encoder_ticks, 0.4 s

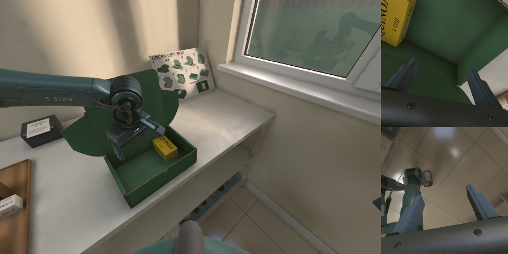R joints 108 105 -83 136 -75 110 34, 235 -395 198, -1 0 -100, 0 -100 0, 70. L joints 110 39 -111 113 -91 87 -50, 442 186 132, 16 23 -96, -85 53 -1, 78. Torso joints 339. Base. Head 0 39. Camera 115 0 478, 78 0 -63, 0 -100 0
3278,3240,1104,3594,1198,3304,2433,70,3302,2488,790,3334,1008,3034,1478,78,339,0,0,2048,2048,2492

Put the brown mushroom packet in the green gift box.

3277,3240,1104,3594,1197,3304,2433,70,3349,2743,763,3514,1033,3084,1608,78,339,0,0,2048,2047,2492
